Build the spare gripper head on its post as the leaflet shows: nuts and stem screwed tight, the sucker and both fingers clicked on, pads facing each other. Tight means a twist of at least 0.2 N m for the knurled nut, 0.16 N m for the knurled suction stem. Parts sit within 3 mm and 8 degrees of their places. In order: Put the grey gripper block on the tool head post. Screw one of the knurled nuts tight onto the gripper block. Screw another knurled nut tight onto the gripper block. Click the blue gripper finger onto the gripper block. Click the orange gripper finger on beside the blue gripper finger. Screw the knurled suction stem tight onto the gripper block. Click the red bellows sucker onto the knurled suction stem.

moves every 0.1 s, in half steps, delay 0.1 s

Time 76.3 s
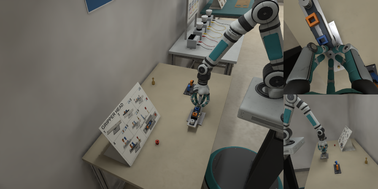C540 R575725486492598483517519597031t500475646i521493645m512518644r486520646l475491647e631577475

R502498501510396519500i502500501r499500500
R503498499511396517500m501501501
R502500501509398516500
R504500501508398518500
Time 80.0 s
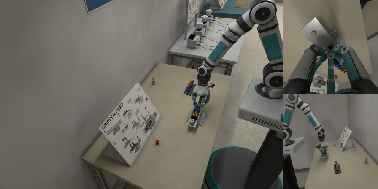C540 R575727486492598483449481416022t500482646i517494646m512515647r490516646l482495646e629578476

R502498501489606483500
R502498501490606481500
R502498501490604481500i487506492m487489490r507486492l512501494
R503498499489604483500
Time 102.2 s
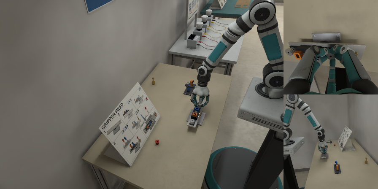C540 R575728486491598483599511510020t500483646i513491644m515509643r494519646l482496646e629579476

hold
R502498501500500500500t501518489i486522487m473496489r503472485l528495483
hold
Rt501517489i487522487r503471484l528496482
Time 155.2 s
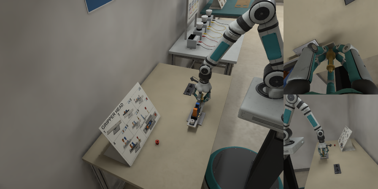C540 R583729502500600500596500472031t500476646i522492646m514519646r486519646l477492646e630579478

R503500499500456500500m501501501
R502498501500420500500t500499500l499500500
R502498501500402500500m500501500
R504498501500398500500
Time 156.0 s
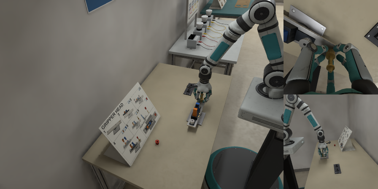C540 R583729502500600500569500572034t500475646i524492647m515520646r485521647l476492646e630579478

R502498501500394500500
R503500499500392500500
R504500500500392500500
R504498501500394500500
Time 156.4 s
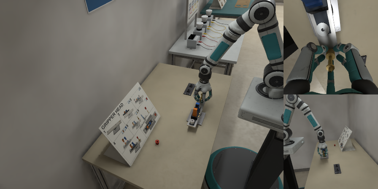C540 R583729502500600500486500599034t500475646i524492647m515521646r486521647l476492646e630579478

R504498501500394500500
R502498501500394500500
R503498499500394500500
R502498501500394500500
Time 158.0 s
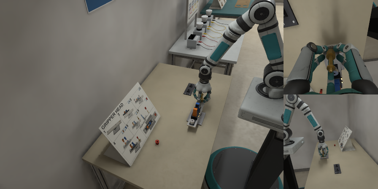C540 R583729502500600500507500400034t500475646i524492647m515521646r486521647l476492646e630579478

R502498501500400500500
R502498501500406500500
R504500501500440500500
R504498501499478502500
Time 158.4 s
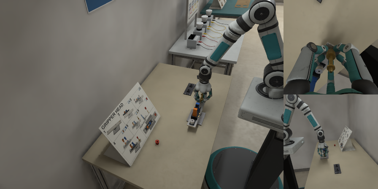C540 R583729502500600500572500431034t500475646i524492647m515521646r486521647l476492646e630579478

hold
hold
R503500499t500501500i498501500m499499500r501498500l501501500
R503500499501500498500t500504500i495502500m497496500r503496500l504502500
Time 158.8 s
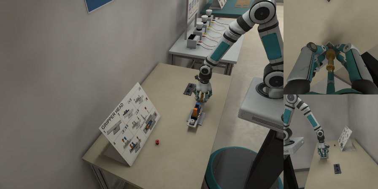C540 R583729502499600500579501438034t500475646i524492647m515521646r486520647l476492646e630579478

Rt500508500r503496500l508503500
R502498501500508500500t500504500i495502500m497496500r503496500l504501500
R504498501499546502500t500504500i495502500m497496500r503495500l505501500
R504498501497584501500t500501500i499500500m498498500r501498500l501500500
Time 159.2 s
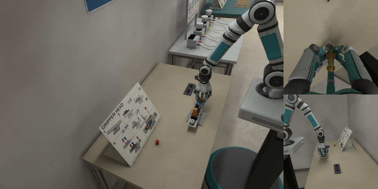C540 R583729502500600500577500437025t500480647i520494647m512517647r488517647l481494647e630579478

R502500501498600499500t500504498i494502497m497496497r503494497l507502497
R502500501500602500500t500508496i488504493m494491494r507490493l513504493
R503500499500602500500t500511494i485506490m491488491r509486490l516505490
R504498500500602500500i485506491m491489492r508487491l515504491
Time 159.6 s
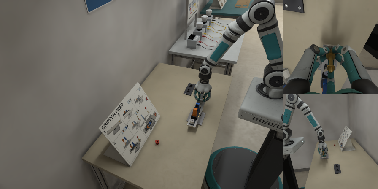C540 R583729502500600500520500402022t500481646i518493647m512515646r490516647l482494647e630579478

R504498501500604500500r507487492l514504492
R502498501500606500500i487506492
R502496501500606500500t500509495m492489493
R502498501500606500500
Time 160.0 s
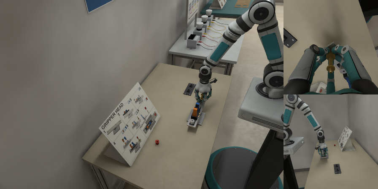C540 R583730502500600500445500417021t500482646i518494646m511515646r490515646l482494646e630579478

R502498501500606500500
R502496501500608500500
R502496501500608500500
R504498501499606502500
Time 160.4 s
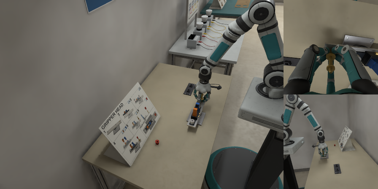C540 R583730502500600500402500482021t500482646i518494646m511515646r490515646l482494646e629579478

R504498501499606502500
R502496501500606500500
R502496501500606500500i487507492r506486492
R502498501499608502500
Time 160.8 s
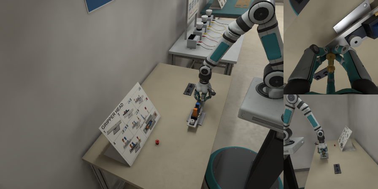C540 R583730502500600500424500566021t500482646i518494646m511515646r490515646l482494646e629579478

R504498501499608502500
R504496501500606500500
R502496501500606500500
R502498501500608500500
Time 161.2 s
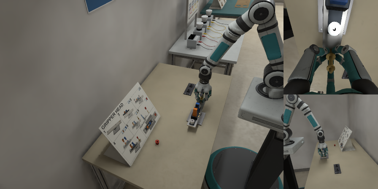C540 R583730502500600500485500599021t500482646i518494646m511515646r489515646l482494646e630579478

R504498501499608502500
R504496501499606502500
R504496501500606500500m493489493l514506492
R502498501500606500500
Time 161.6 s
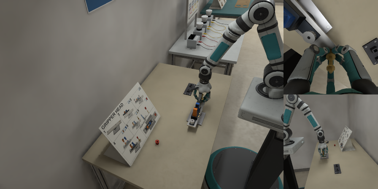C540 R583730502500600500561500579021t500481646i518494646m511515646r489515646l482494646e630579479

R503498499500606500500
R504496501500608500500
R504496501500608500500
R504496500500586500500t500505497i493504496m496494496r504492495l508503496
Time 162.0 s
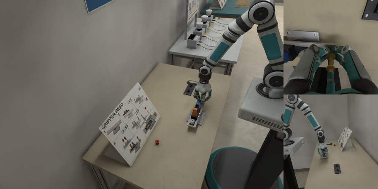C540 R583730502500600500599500511021t500482646i518494646m511515646r489515646l482494646e629579479

R504496501500544500500t500501500i499500500m500499500r500499500l501500500
Rt500499500i501500500m500501500r500501500l499500500
Rm500501500
R503498499t500499499i501500499m500501499r500500499l500500499
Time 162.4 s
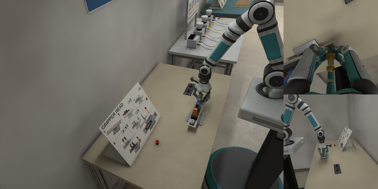C540 R583730502500600500596500472024t500480646i519493647m511516646r488516647l481494647e630579479

Rm501501499r499500499l500500499
Rt500496500i504499500m503503500r497503500l497499500
Rt500497500l497499500
Rm502502500l497499500
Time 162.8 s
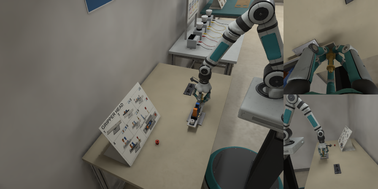C540 R583730502500600500596500472027t500478646i521493646m513518646r487517646l480493646e629579479

Rt500499500m501501500r499502500
R504498501500482500500t500499501
R504498501500442500500i501500500l499500500
R502500501499412502500t500499501m500501501
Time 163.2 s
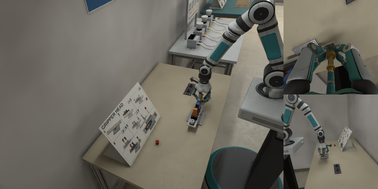C540 R583730502501600500597499477033t500476646i523492646m514520646r485520647l477492646e629579479

R502500501499402502500t500499500
R504498501500400500500
R504498501502398501500
R503498499500400500500
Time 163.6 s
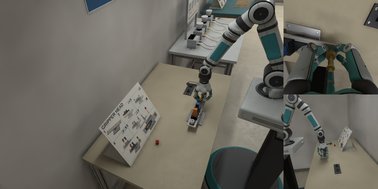C540 R583730502500600500589500545035t500475647i524492646m515521647r485521647l476493646e629579479

R503498499500400500500
R502498501500400500500
R502498501500400500500
R502498501500400500500
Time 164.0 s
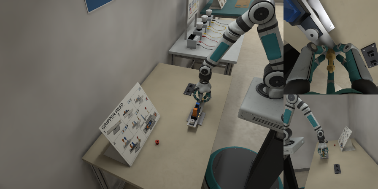C540 R583730502500600500524500597035t500474647i524492646m515521647r485521647l476493646e629579478

R504498501500400500500
R504498501500400500500
R502498501500400500500
R502500501500400500500
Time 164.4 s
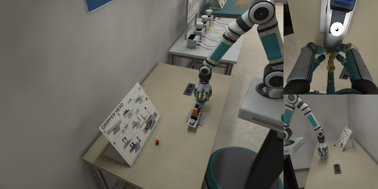C540 R583730502500600500451500587035t500474647i524492646m515521647r485521647l476493646e630579478

R502500501498400499500
R504498501498420499500
R504498500500458500500
hold
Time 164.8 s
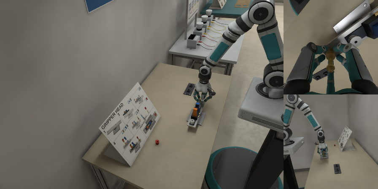C540 R583730502500600500409500541035t500474647i524492646m515521647r485521647l476493646e629579479

hold
R502498501
Rt500503500i497501500m498497500r502497500l502500500
R502496501499500502500t500505500i496501500m497495500r503496500l504501500
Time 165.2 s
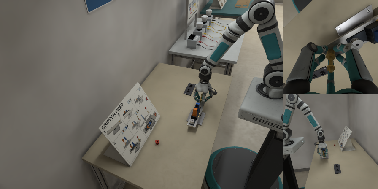C540 R583730502500600500408500539035t500475647i524492646m514521647r485521647l476492646e629579478

Ri496501500r503496500
Rt500505500i495501500m497495500r503496500l504501500
R504500501500520500500t500505500i495501500m497496500r503496500l504501500
R502500501500560500500t500501500i495502500m499499500r500499500l504501501
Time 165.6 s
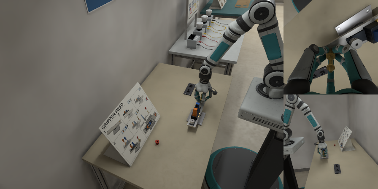C540 R583729502500600500409500541024t500480647i519493647m512516647r488517647l480493646e630579478

R502500501500590500500t500503499i497501499m497496498r502496498l502501499
R502500501500602500500t500509495i489504493m491489492r507489493l510503494
R502500501500604500500t500515492i481507488m487483487r512482488l518506488
R504500501500604500500t500517490i479508486m485481485r514480485l521507486
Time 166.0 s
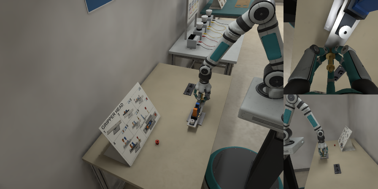C540 R583730502500600500462500593021t500481647i517494646m511514647r489515647l482494646e630579478

R504498501500604500500r513481486l520507487
R502498501500604500500i479507487
R502498501500604500500l520505488
R504498501502604501500i481510487m482484486r510480487l521501488
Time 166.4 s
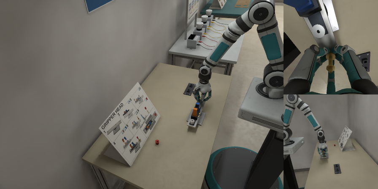C540 R583730502501600500538500593020t500482646i515491646m514511646r493517646l481499645e629579479

R504498501502604501500i483513488m480486487r508478487l522498488
R502496501499604502500i484515488m478488487r506478487l522495488
R502496501499584502500i484516488m477489487r504477487l523494488
R504496501500544500500i486519489m476491487r501475488l524489488
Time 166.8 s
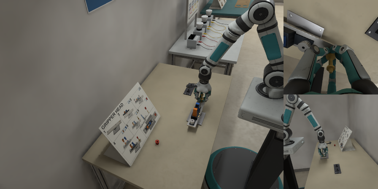C540 R583730502500600500586500550020t500482646i512488645m515509646r496518645l481501645e629579479

R504496500500514500500i489522489m475492487r499473487l525490487
Ri490523489m474493487r497472487l525488487
hold
Rt500508496i492510494m488493493r501484493l515496493
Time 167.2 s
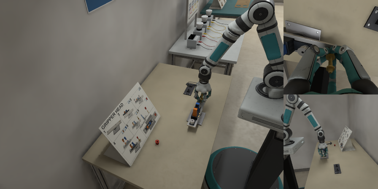C540 R583730502500600500591500541019t500482646i514492645m514509646r497518645l480497646e629579479

Rt500501499i497498499m500499499r501499499l502501499
Rt500500499i498497500m502500500r500501500l501501500
Rt500500499i498497499m501501500r499501500l500501499
Ri498497499m500501500
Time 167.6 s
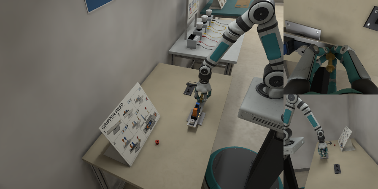C540 R583730502500600500592500540023t500480646i516491646m517509646r497520645l479498646e629579479

Rt500499500i499497499m500501500r499501500l500499500
Rt500496500i502496499m502504500r496503500l496498500
Rt500491500i510498499m504512500r490506500l492494500
Ri512501500m502513500r489504501l493494500
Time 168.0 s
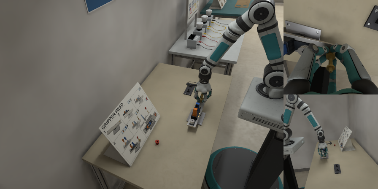C540 R583730502500600500592500540028t500478646i517487645m518512646r495522645l477497646e630579478

Ri509503501m500509500r491501501l496496500
Ri505503502m498504501l499498501
Rt500500501m498502501r497499501
hold
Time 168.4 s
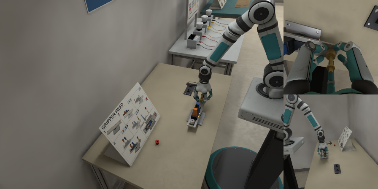C540 R583730502500600500592500540042t500471647i528490647m517523647r483524647l472491647e629579478

Ri500501500
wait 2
R502468501t500497500i502500500m501502500r498502500l498499500
R502436501t500494500i505499500m504505500r496505500l495498500
R499412497501498503500
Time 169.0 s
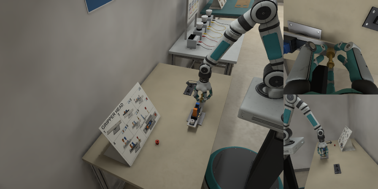C540 R583723502500600500592500540047t500468647i529490647m518525647r482525647l470491647e635576476

R488404491503494508500i504499500
R460420476508484518500m501501500
R431444461511476526500
R422470453512476530500
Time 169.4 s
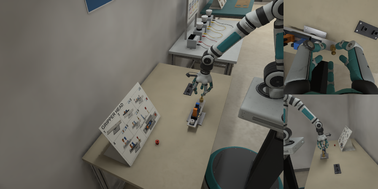C540 R577707498490599505588506547054t500465647i533490647m521528647r479528647l467490647e647572469

R424486452511476532500
R427498450510476534500
R422506446509476533500
R417512438506474528500
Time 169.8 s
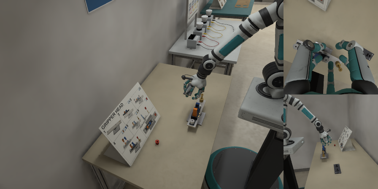C540 R559705487466594509574521563054t500465647i533489647m521528647r479529647l467490647e649571465

R413516432505474521500
R412522428502474511500
R411524425502476505500
R414528422503476499500
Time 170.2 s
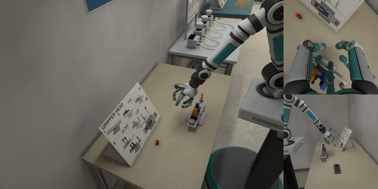C540 R539708472454589505558526577054t500465647i533489647m521528647r479529647l467490647e636575464

R418530419502476494500
R423534421501478485500
R428534425500480477500
R434534432501482468500
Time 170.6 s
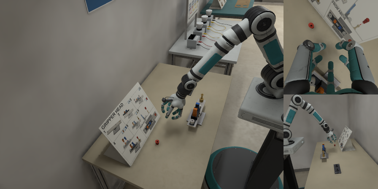C540 R521716455461592499546520586054t500465647i533489647m521528647r479529647l467490647e619583460

R440534434502484467500
R443538435504486467500
R447540437503486469500
R456544442504488474500
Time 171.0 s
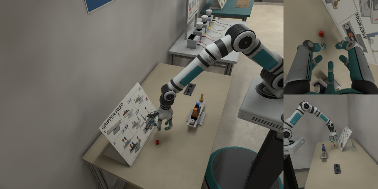C540 R508724441486599499539507592054t500465647i533489647m521528647r479529647l467490647e600598453

R462546449503490480500
R476544463500492489500
R487538478500494496500
R497520490
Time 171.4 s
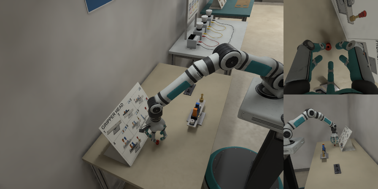C540 R501734431500600500533500594054t500465647i533489647m521528647r479529647l467490647e588616447

hold
R502498501
hold
hold
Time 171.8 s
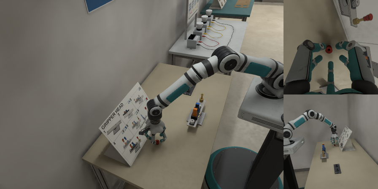C540 R500736430500600500532500595054t500465647i533489647m521528647r479529647l467490647e586619446

hold
R506516496t500504500i496501500m497497500r503496500l504501500
R507534492t500503499i497501499m498497499r502497499l503501499
R507538494t500507498i491503497m494492497r506492497l509503497
R503530497t500503500i498500500m499498500r502498500l502500500
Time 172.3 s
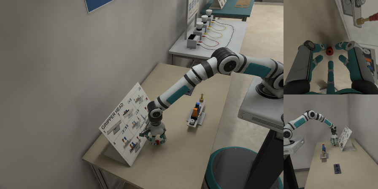C540 R501741429500600500532500595048t500468646i531490646m519526646r481526647l470490646e585623445

R503516499t500505501i496501501m498497501r502497501l504501501
R504504501t500506501i495501501m497496501r503496501l505501501
Rt500509500i491503500m494492500r505492500l509503500
Rt500511500i489504500m493491500r507491500l510504500
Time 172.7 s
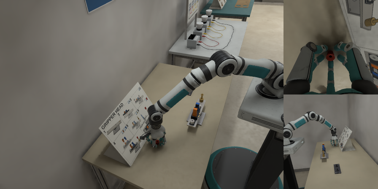C540 R501745429500600500533500595035t500475647i525492647m515521647r485521647l476492647e584624445

Rt500505500i489504500m494491500r506491500l510503500
Rt500505500i495502500m497496500r503496500l505502500
Ri497501499m498498499r502498499l503501499
Rt500506497i493502495m495494495r505493495l507503495
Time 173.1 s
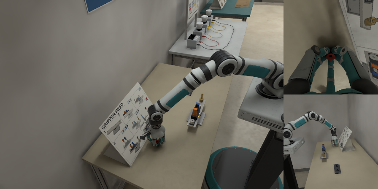C540 R501745429500600500533500595018t500483647i516495647m510514647r490514648l483494647e584624445

Rt500510494i486504491m491488491r509487491l514505491
Rt500513492i483505489m489484488r511484488l518506489
Rt500510494i487504492m491488491r509487491l514505491
Rt500508496i490503494m492491494r508490493l511504494
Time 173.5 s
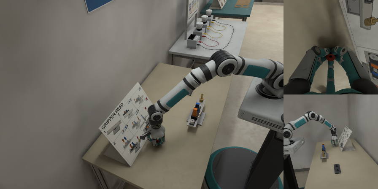C540 R501745429500600500533500595015t500485646i514496645m510512646r491513646l485495646e584624445

hold
Rl511505494
R504492501
R506466502499500502500
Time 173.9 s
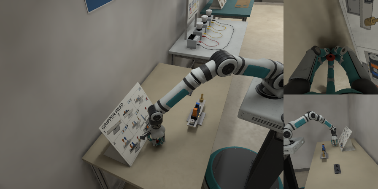C540 R501745429500600500533500595015t500485646i515496645m510512646r491513646l485495646e584624445

R512438509499500504500
R529424524498502512500
R547424539496506522500
R559430548495508530500
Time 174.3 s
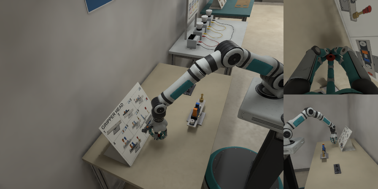C540 R505732432493600499534504594015t500485646i515496645m510512646r491513646l485495646e589613447

R564440550494508532500
R569450554496508533500
R572454558498508533500
R578454564497512531500
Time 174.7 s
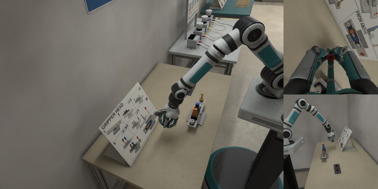C540 R520719445465594496537517591015t500485646i515496645m510512646r491513646l485495646e613587455

R584454571497514525500
R588458577501514513500
R590460578500516504500t500510494i488503493m490490492r508488492l512506492
R589464579501520498500t500511493i486504492m489488491r509487491l514507491
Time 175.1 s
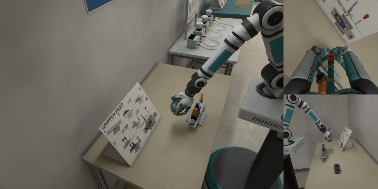C540 R538709461453588500544524587015t500485646i515496645m510512646r491513646l485495646e633576461

R591468582500520494500t500512493i485504491m488487490r510486490l516507490
R589472581499522485500
R587474581497524475500
R580478576496522466500l515507491
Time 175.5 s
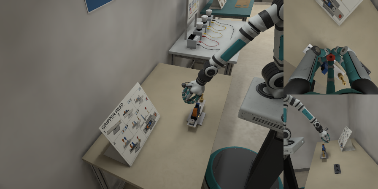C540 R555704476460591505557521579015t500485646i514496645m510513646r491513646l485495646e647572463

R572484568494522461500
R570490568492524460500
R572496570490526464500
R570510568491526469500
